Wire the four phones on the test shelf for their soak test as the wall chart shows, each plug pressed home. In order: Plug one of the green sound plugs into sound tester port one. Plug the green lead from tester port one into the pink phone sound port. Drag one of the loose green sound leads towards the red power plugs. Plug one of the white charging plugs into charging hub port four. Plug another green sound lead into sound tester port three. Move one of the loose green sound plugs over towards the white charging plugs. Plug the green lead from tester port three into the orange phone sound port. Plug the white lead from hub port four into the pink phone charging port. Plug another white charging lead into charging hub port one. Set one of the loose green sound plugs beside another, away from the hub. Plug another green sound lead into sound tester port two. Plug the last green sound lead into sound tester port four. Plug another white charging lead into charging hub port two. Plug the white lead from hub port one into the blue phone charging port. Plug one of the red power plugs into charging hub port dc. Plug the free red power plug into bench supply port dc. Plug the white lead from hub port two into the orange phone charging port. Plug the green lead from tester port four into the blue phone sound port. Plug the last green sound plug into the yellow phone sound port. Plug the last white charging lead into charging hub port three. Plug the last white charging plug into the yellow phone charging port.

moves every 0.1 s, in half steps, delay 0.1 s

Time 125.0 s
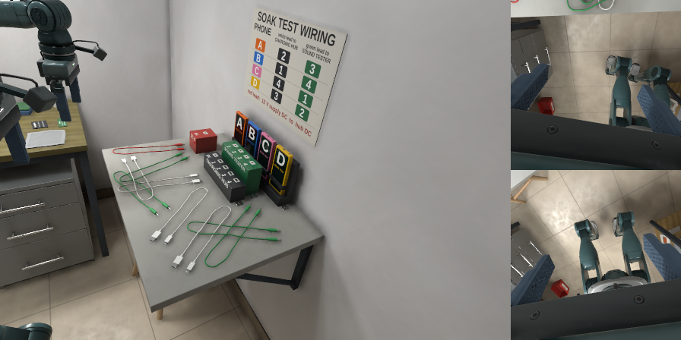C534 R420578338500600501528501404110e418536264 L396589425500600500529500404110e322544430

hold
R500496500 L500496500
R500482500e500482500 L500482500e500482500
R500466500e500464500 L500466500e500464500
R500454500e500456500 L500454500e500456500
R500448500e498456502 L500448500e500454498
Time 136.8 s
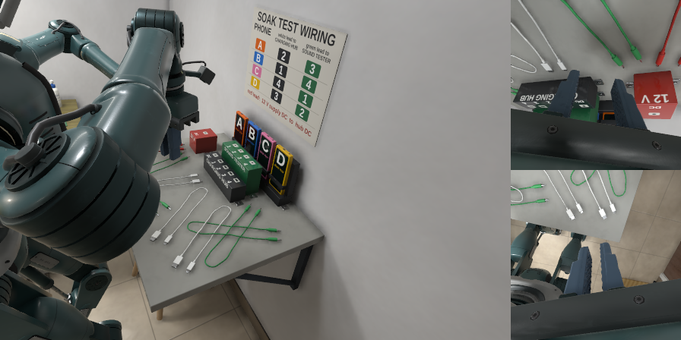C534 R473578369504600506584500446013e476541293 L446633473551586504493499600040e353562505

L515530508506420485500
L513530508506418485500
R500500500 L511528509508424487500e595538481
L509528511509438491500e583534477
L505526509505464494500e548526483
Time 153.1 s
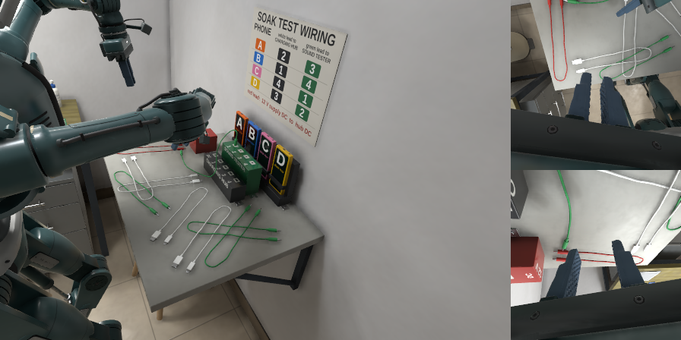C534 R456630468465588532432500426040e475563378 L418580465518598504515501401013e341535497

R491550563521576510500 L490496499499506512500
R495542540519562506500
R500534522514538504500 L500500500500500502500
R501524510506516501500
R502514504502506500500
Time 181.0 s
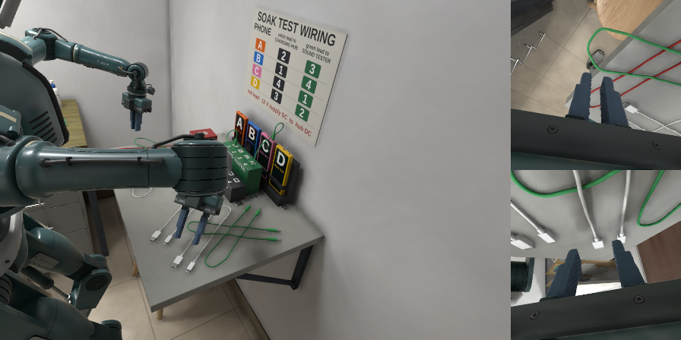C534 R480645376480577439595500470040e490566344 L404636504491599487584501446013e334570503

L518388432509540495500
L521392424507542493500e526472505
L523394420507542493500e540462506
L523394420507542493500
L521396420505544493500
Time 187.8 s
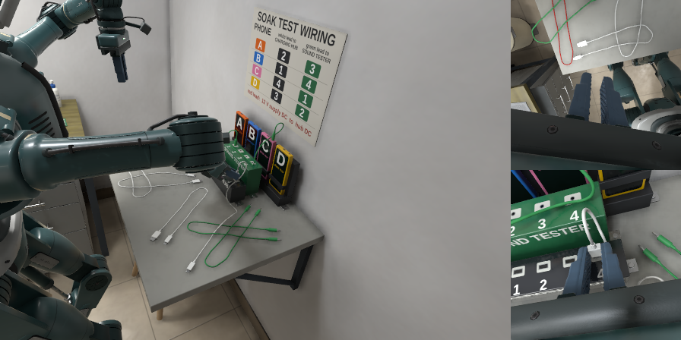C534 R507633438567562540551499414015e488561354 L415578465508600502509501400013e352551504

R500532498
R498538498
R500538500
R502528500
R502518500
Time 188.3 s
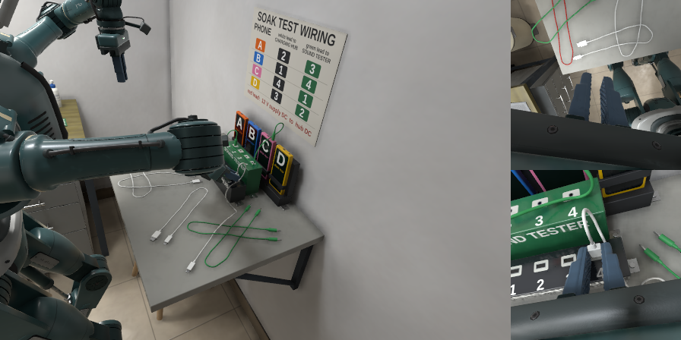C534 R507634438569560541551499414015e487563354 L414578464508600502509501400013e352551504

R500508498495500506500
R500502498
R500498500
R500496500
hold
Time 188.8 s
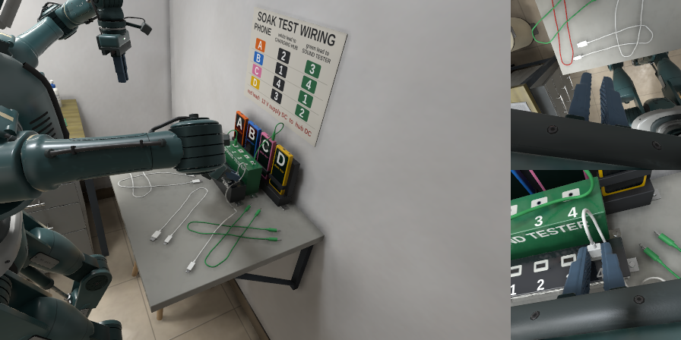C534 R507634438567563540551499414015e488562354 L415578465508600502509501400013e352551504

hold
R500498500500500500510 L506510505500494504527
R498498500500500500508 L513524512499486508500
R491492493 L524542519496462514500
R478482483 L532558524494440519500
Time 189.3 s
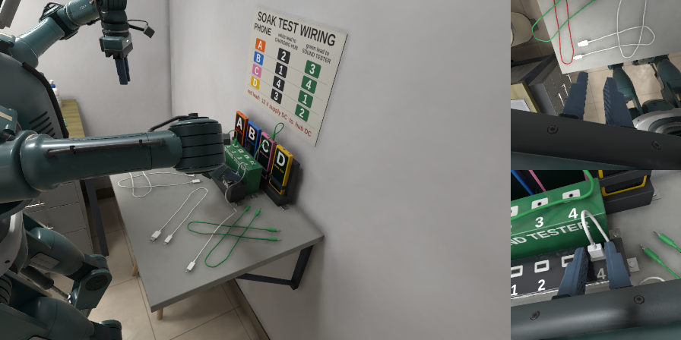C534 R507634438567563540551499414023e487562354 L416581466505600502514501401025e354552504

R461460467498500502500 L539570529492426521500e532514502
R447440450495498506490 L545578533488420521500e530518501
R448430430490492515500 L547582533484420518500
R453428414485488522500 L546584535482420516500
R458428405483486524500 L547584533481418512500
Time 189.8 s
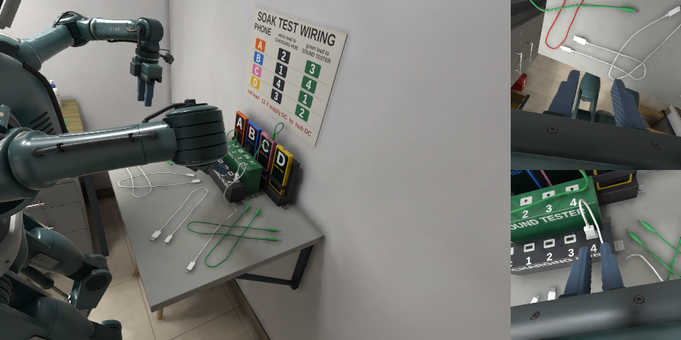C534 R496622427562568539554499416013e488551344 L427600474488599488573501432040e362557504

R461428401481484524500 L549582534477416507500
R463428399481484524500 L547580533475416503500
R465426399479484522500 L545578533476416501500
R463426399479482522500 L543574531476414497500e473532503
R463426399477482524500 L541570529475410491500e459526503
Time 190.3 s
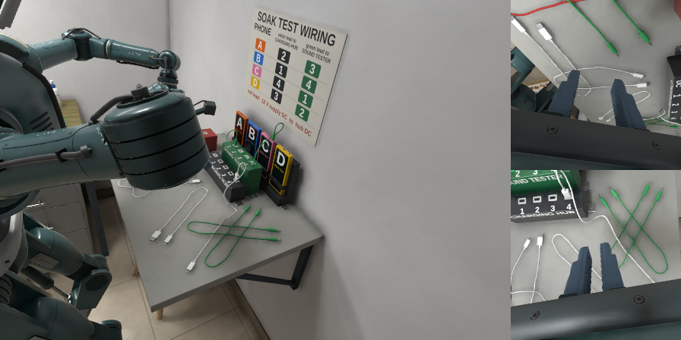C534 R486601401540585534565499424013e483538312 L439623483500592461600501504040e363568505

R463428397475482523500e460500413 L536564522478410485500
R463428401473480525500e464498429 L530558518478410483500
R470436414471480525500 L523546511482420482500
R475450433471478523500 L516540504488436485500
R485468458476482519500 L512530499493462489500
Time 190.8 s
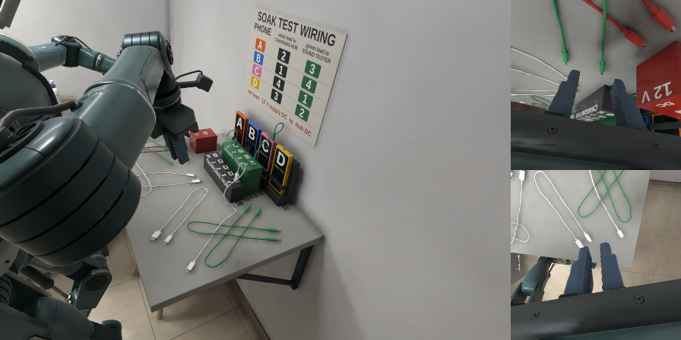C534 R476582375515597519578500438013e473538290 L448640488544581461566500575040e351575505

R492484479480488514500 L508524497499484494500
R497496492489494507500 L504514498500496498500
L500506498
hold
hold
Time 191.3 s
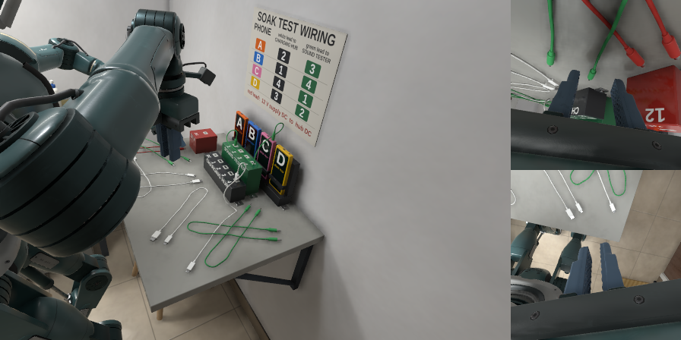C534 R473578369504600507584501446013e473536291 L450646488555577468551500586040e349576505

L515508490500502500479
L530518481500504500500
L535522478500504500500
L531520477500504500500
L520518486
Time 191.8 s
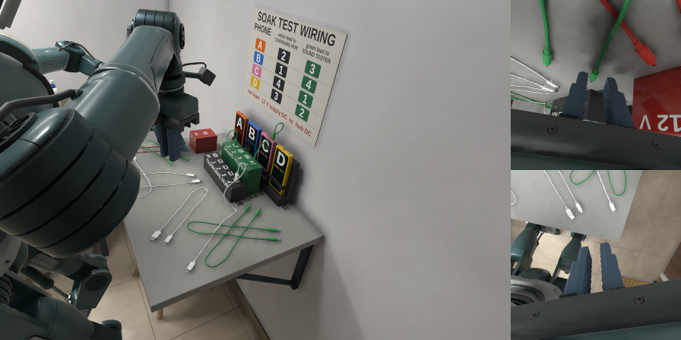C534 R473578369504600507584501446013e473536291 L455649484554577466553500585019e355578505

L509518495
L502512500
L500506500
L500504500
hold
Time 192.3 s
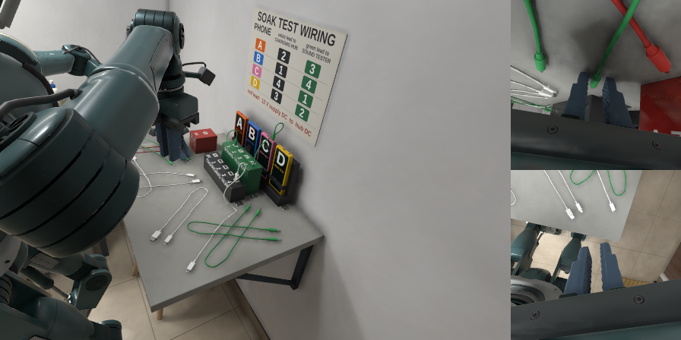C534 R473578369504600507584501446013e473536291 L457652482554577466554499584019e358580505

L500504500500500500481
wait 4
L500504500
hold
hold
L506488497
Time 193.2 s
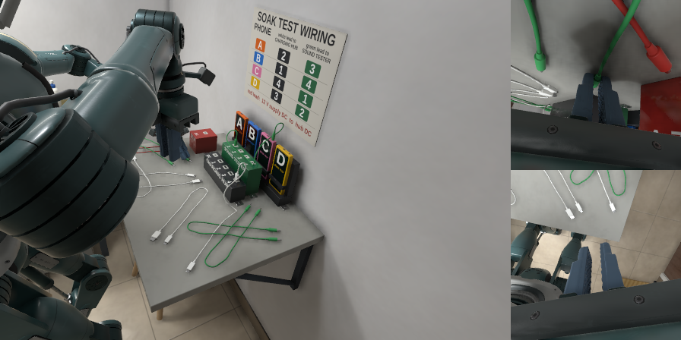C534 R473578369504600507584501446013e473536291 L458652482554577466554500584008e358580505

L513468491502500504500
L522444484512500519500
L526432481524502539500
L533432476534506552500
R502500500 L535436474542514557500
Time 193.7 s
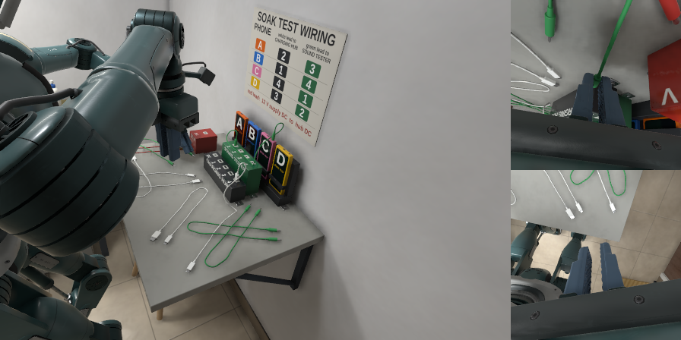C534 R473578369504600507584501446013e473536291 L462642479542587473555500584008e367572505

L538440470544528555500
L540442468543542549500
L542446467543550543500
L546450467546552537500
L550456467547556529500
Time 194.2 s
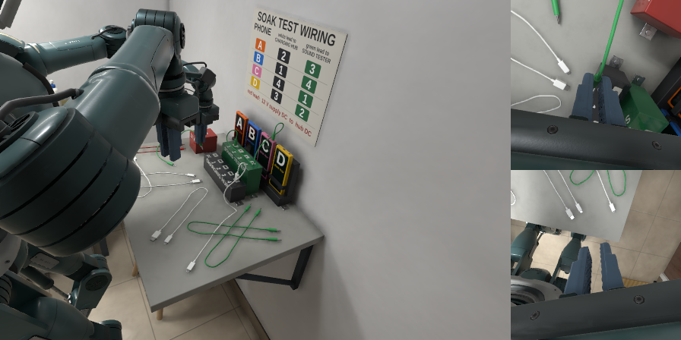C534 R473578369504600507584501446013e473536292 L472625472494599509577499564008e404557487

L554460468548560524500
L558466470548562518500
L562472471547564511500
L565476475544566503500
L567482477540570499500
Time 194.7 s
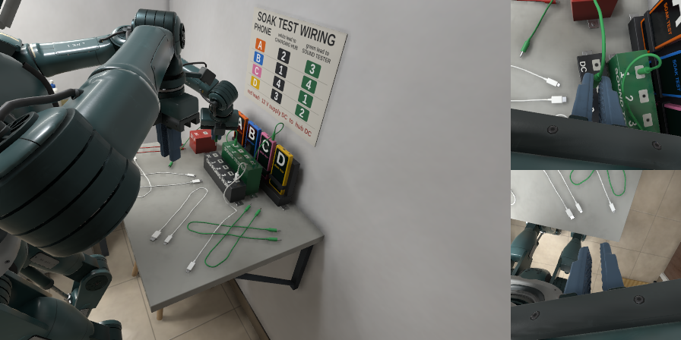C534 R473578369504600507584501446013e473536292 L488615463494582557599499512009e423552460

L569488480533574496500
L567492481523576493500
L560500487511578495500
L549508492502578498500e468478551
L536516498498570500500
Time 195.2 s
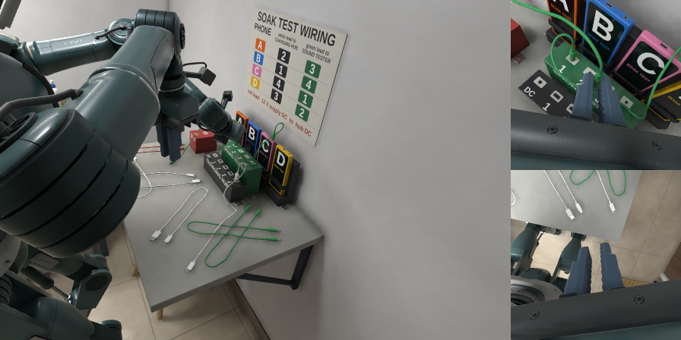C534 R473578369504600507584501446013e473536291 L506611457542564564583501444009e423547458

L524520501498556500500
L516524504498534500500
L510522503498514500500
L506512503500504500500
L502504502
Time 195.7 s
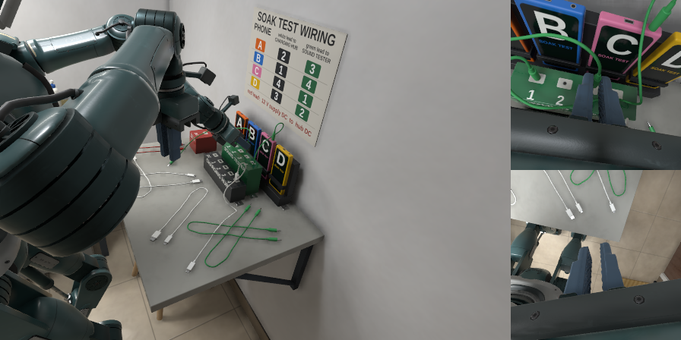C534 R473578369504600507584501446013e473536291 L512617457565564540552501414009e418547468

hold
hold
L500506500500500498500
L500512500500500496500
L500514500
